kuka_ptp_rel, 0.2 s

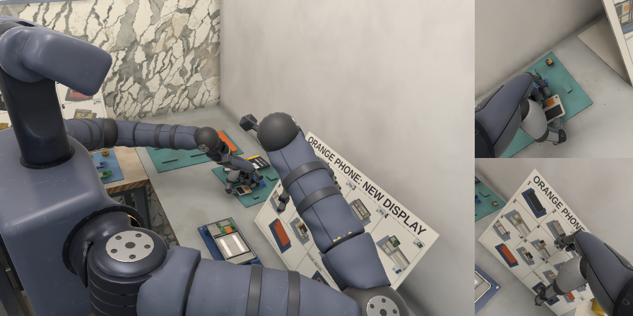R joints 81 50 -57 127 -115 103 -114, 476 -181 237, 0 0 -100, 100 0 0, 96, tips 15 -12 123, 21 106 124, 4 106 125, -13 107 122, -28 104 102. L joints 56 41 -66 100 47 -61 44, 584 128 7, -3 -13 -99, -97 26 0, 30, tips 16 -16 107, 16 -78 108, 6 -44 74, -10 -40 66, -22 -39 59. Torso joints 643. Base. Camera -48 -591 749, 54 65 -54, 78 -63 2

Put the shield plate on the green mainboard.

L: GRIP(23.4)
L: SET_thumb({thumb_x 0.0, thumb_y -5.0, thumb_z -1.0})
L: SET_index({index_x 0.5, index_y 5.0, index_z 0.3})
